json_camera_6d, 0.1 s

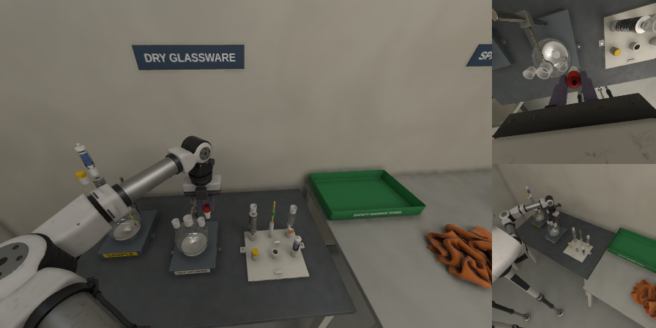R -134 148 630, 0 84 55, 100 -4 6, 25. Base. Camera 741, 0 -83 -56
{"arm": {"position": [-0.134, 0.148, 0.630], "rotation": [-0.073, -0.546, 0.835, 0.997, -0.042, 0.060], "gripper": 0.025}, "base": [0.000, 0.000, 0.000]}

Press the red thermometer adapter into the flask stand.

{"arm": {"position": [-0.161, 0.145, 0.632], "rotation": [-0.074, -0.547, 0.834, 0.997, -0.040, 0.062], "gripper": 0.000}, "base": [0.000, 0.000, 0.000]}
